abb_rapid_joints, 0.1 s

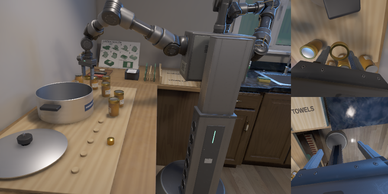R joints 139 28 -97 131 -71 43 -161, 352 -161 335, 0 0 -100, 0 -100 0, 110. L joints 32 122 -73 91 -52 26 41, 124 769 137, 0 0 -100, 52 85 0, 58. Torso joints 748. Base. Camera -1102 469 508, 93 -6 -37, -4 -100 7
T_ROB_R: MoveAbsJ [139.3,27.7,-97.1,131.5,-70.6,42.8,-161.3], vmax, fine, tool0;
T_ROB_R: g_MoveTo 110.0;
T_ROB_L: MoveAbsJ [31.8,122.2,-73.2,91.2,-52.5,26.1,41.4], vmax, fine, tool0;
T_ROB_L: g_MoveTo 58.3;
Set_torso [747.5];
Set_base [0.0,0.0,0.0];

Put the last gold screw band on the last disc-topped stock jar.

T_ROB_L: MoveAbsJ [29.6,118.5,-65.0,83.2,-60.8,27.8,60.5], vmax, fine, tool0;
T_ROB_L: g_MoveTo 45.7;
